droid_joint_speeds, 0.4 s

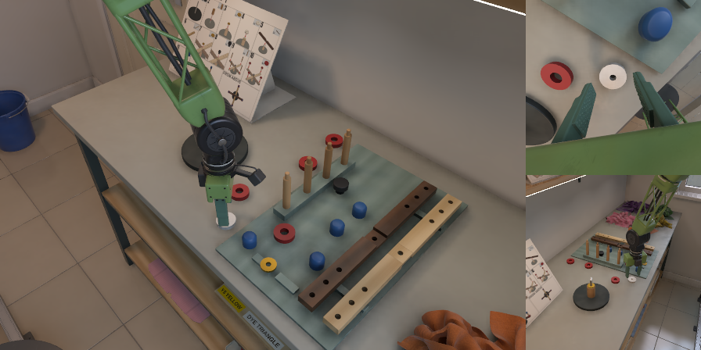R joints 3 40 120 0 20 21, 735 -31 38, 0 0 -100, -39 -92 0, 58. Torso joints 666. Base. Camera 596 -678 773, 24 68 -69, 93 -35 -2

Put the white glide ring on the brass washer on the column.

[0.00, 0.09, 0.02, 0.00, -0.11, 0.01, 0.44, 0.001, 0.000, 0.000, 0.000]
